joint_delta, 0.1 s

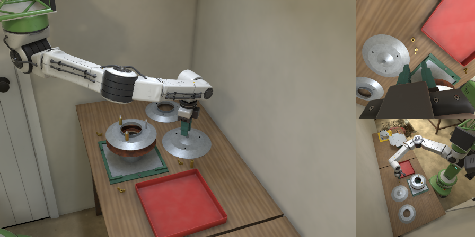R joints 75 93 -110 77 -83 71 -121, 777 -317 183, 1 -1 -100, -85 -53 0, 27. Torso joints 557. Base. Camera 5 -1142 1044, 54 61 -58, 78 -63 6

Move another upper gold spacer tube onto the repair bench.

R529537512607504507571500 B500500500
